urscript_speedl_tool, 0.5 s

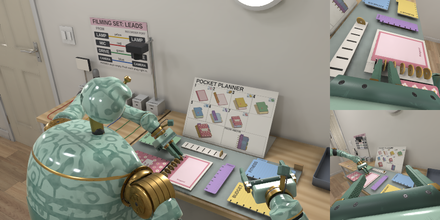R 246 655 802, -5 7 100, 99 -12 6, 110. L -2 898 1223, 62 68 -40, -54 0 -84, 16. Base. Camera 1739, -3 48 88, 100 7 0

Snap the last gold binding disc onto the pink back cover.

speedl(in_tool([0.000, 0.000, 0.000, 0.00, 0.00, 0.00]), a=5) # right
rq_move(0) # right
speedl(in_tool([0.075, -0.031, -0.014, 0.29, -0.02, -0.26]), a=5) # left
rq_move(205) # left
set_base([0.000, 0.000, 0.000])
